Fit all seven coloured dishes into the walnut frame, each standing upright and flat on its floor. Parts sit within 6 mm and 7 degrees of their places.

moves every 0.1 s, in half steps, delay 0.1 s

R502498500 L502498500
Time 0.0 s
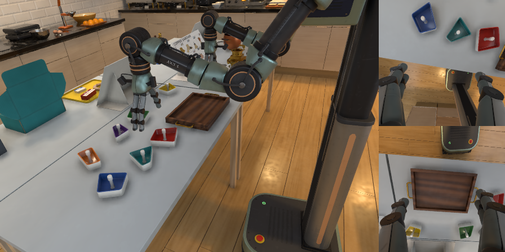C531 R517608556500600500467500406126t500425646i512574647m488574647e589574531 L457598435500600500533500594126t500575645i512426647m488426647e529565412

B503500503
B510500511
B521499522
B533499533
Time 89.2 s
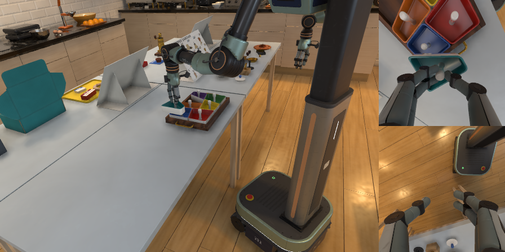C531 R648626605500600500428500431044t500469645i512530647m488530646e715537575 L472633533497600502539503408008t500512645i512487646m488488646e525570469

L560498623502480502500
L560498623502480502500
L560498621502480502500
L553502609502482502500
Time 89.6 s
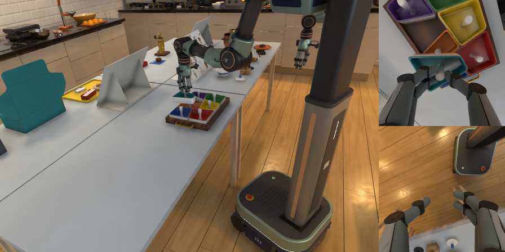C531 R649627605500600500428500431044t500469645i512530647m488530646e715537575 L485633559496600502552504415008t500512645i512487646m488488646e537575494

L547510592502486500500
L535524567502490500500
L519534538502494500500
L509530517502496500500
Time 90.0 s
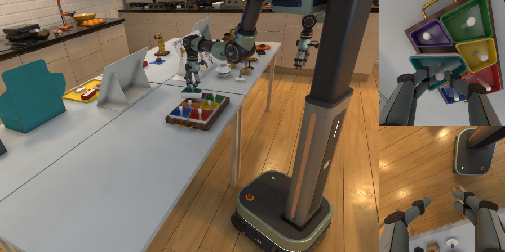C531 R649627605500600500428500431044t500469645i512530647m488530646e715537575 L494637577495600502560504420008t500512645i512487646m488488646e544572511

L502518502
L500506496
L500500496
hold
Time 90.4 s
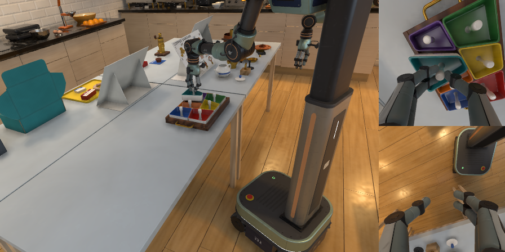C531 R649627605500600500428500431044t500469645i512530647m488530646e715537575 L494641578495600502561505421008t500512645i512487646m488488646e544571513

L500498498
hold
hold
hold
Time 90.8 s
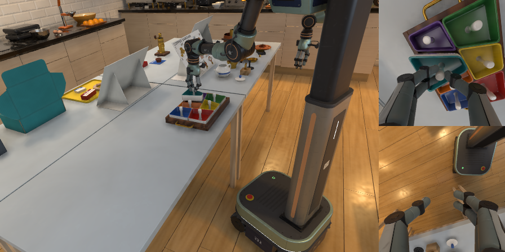C531 R649627605500600500428500431044t500469645i512530647m488530646e715537575 L494641578495600502561505421008t500512645i512487646m488488646e544571513

hold
hold
L498498496
hold
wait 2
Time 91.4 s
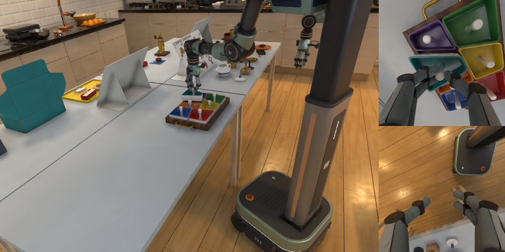C531 R649627605500600500428500431044t500469645i512530647m488530646e715537575 L494641578495600502561505421008t500512645i512487646m488488646e543571513

L502498496
L504500496
L504506498502502500500
L502512498
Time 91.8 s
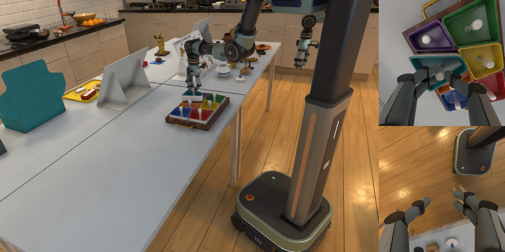C531 R649627605500600500428500431044t500469645i512530647m488530646e715537575 L494642578495600502561505421008t500512645i512487646m488488646e544571513

L500520496
L498524498
L500524498
L500524498
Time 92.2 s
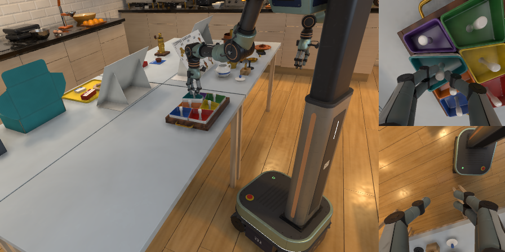C531 R649627605500600500428500431044t500469645i512530647m488530646e715537575 L495647578495600503560505420008t500512645i512487646m488488646e543571513

L500520498
L500516498
L500510498
L500506496
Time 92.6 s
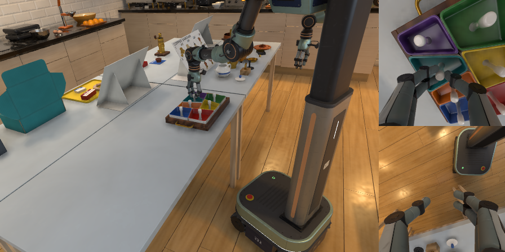C531 R649627605500600500428500431044t500469645i512530647m488530646e715537575 L495651578495600503560505420008t500512645i512487646m488488646e542571514

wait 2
L500498498
hold
Lt500495498m500505498
Lt500498499i500502499m500502499
L500498498500498500500t500501500i500499500m500499500
Lt500502500i500498500m500498500
